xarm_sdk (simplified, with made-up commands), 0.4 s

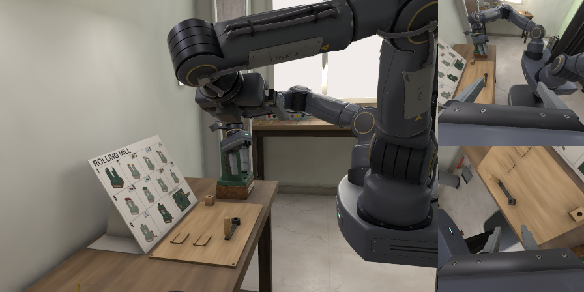R 489 -103 154, -18 44 -88, 79 -47 -40, 39. L 358 350 389, -15 -87 -47, -99 16 2, 110. Base. Camera 232 996 459, 28 -94 -19, -96 -27 -5
right.set_servo_cartesian([488.8, -103.4, 153.6, -155.7, -15.0, 52.4])
right.set_gripper_position(304)
left.set_servo_cartesian([358.2, 349.7, 388.7, 177.4, -62.0, -97.0])
left.set_gripper_position(850)
base.move(0.0, 0.0, 0.0)

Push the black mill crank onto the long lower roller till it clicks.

right.set_servo_cartesian([484.0, -82.7, 129.5, -159.3, -24.1, 69.0])
left.set_servo_cartesian([358.1, 349.6, 388.7, 177.4, -62.0, -97.0])
